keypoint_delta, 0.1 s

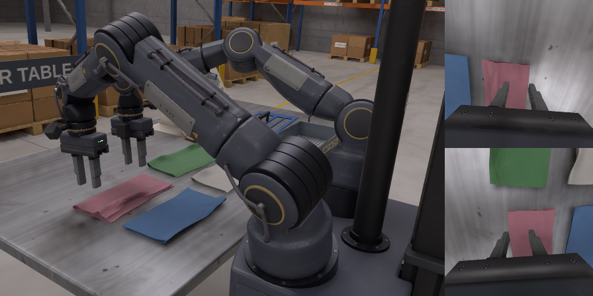R -219 425 1078, 9 100 -5, 87 -10 -49, 39. L -302 425 930, 9 100 -5, -87 10 48, 39. Base. Camera 491, 2 33 94, 100 -5 0

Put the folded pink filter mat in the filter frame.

R490516508503501496503499497 L488517507505501498504499498 B500500500
